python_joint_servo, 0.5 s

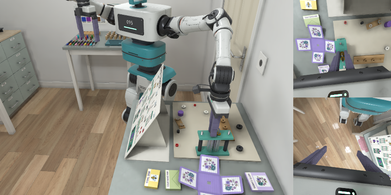R joints 128 34 -92 107 -54 99 -105, 355 -117 1167, 0 0 -100, 0 100 0, 128. L joints -36 115 -3 63 -50 66 -78, 380 668 928, 0 0 -100, -77 -64 0, 18. Torso joints 380. Base. Camera 1054 912 1539, -63 -56 -55, -65 76 -3
right.servo_j([2.228, 0.593, -1.606, 1.863, -0.949, 1.723, -1.832])
right.gripper.move(0.128)
left.servo_j([-0.620, 2.000, -0.058, 1.107, -0.879, 1.154, -1.365])
left.gripper.move(0.018)
torso.move(0.380)
base.move(0.000, 0.000, 0.000)

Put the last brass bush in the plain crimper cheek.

left.servo_j([-0.630, 1.998, -0.054, 1.106, -0.878, 1.148, -1.365])
left.gripper.move(0.034)
